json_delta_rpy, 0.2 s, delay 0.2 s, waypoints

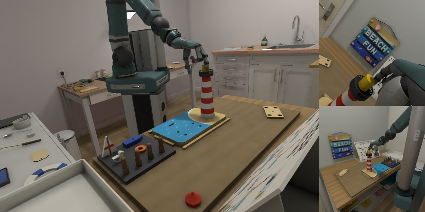R 242 442 1101, 10 23 -97, 40 88 26, 45, tips 15 7 125, 15 89 125, 7 44 74. Base. Camera 1003 603 1239, -86 -39 -34, -37 92 -12

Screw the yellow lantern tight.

{"arm": {"position": {"x": -5.3, "y": -16.9, "z": -0.6}, "rotation": {"roll": 0.2, "pitch": 0.0, "yaw": 1.6}, "grip": 0.45, "thumb": {"thumb_x": -0.1, "thumb_y": 0.1, "thumb_z": 0.0}, "index": {"index_x": 0.2, "index_y": -4.7, "index_z": 0.1}, "middle": {"middle_x": 0.0, "middle_y": 0.4, "middle_z": -0.8}}, "base": {"forward": 0.2, "left": 0.0, "turn_left": 0.0}}
